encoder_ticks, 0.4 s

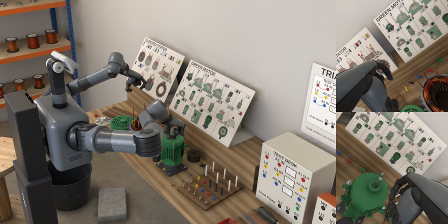R joints 85 87 -85 138 59 -64 78, 525 -167 219, -1 -1 -100, 100 4 -1, 0, tips 17 34 108, 25 56 109, 6 45 65, -13 42 58. L joints 34 62 -12 128 53 -100 52, 547 261 289, -1 0 -100, -99 -11 1, 28, tips 17 -16 108, 27 -78 109, 6 -44 75, -13 -40 66. Torso joints 609. Base. Camera -403 -1595 1292, 46 74 -48, 85 -53 0
3015,3040,1083,3618,2716,1316,2934,0,17,34,108,25,56,109,6,45,65,-13,42,58,2440,2749,1908,3501,2651,905,2639,28,17,-16,108,27,-78,109,6,-44,75,-13,-40,66,609,0,0,2048

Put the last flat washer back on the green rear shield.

2994,3035,1073,3617,2682,1328,2947,0,18,38,106,25,52,108,6,45,65,-13,42,58,2440,2749,1908,3500,2651,905,2639,29,17,-16,108,27,-78,109,6,-44,74,-13,-41,66,609,0,0,2048
